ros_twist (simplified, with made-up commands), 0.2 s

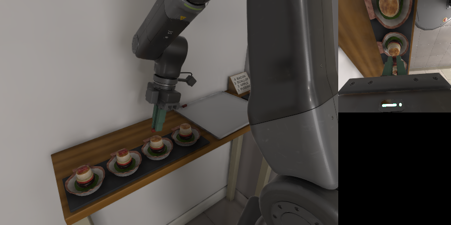R 460 -116 105, 10 26 -96, -94 34 0, 9. Base. Camera 104 265 443, 54 -68 -49, -80 -60 -6

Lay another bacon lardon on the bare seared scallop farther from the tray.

twist: {linear: {x: -0.001, y: 0.001, z: -0.048}, angular: {x: 0.00, y: 0.00, z: 0.00}}
gripper: {position: 0.009}
cmd_vel: {linear: {x: 0.000, y: 0.000}, angular: {z: 0.00}}
